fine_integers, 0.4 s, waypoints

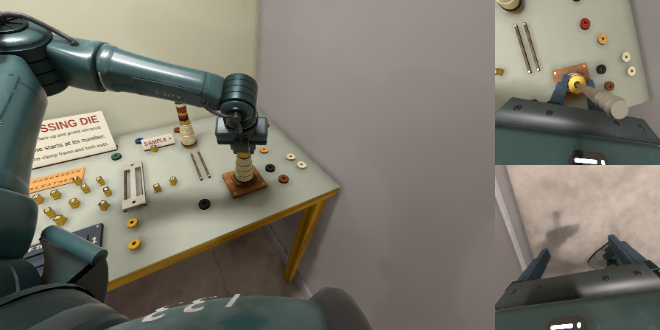R -32 -372 320, -19 -5 -98, -81 58 13, 110. L 501 195 948, 45 15 -88, 33 -94 1, 33. Base. Head 21 42. Camera 107 30 1275, 69 27 -67, 36 -93 0
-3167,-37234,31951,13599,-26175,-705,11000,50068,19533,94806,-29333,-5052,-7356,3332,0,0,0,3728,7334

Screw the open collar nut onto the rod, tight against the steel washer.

-3178,-37233,31934,13596,-26169,-708,11000,50139,19541,94693,-30802,6795,-7734,2439,-20,-13,-1,3721,7309
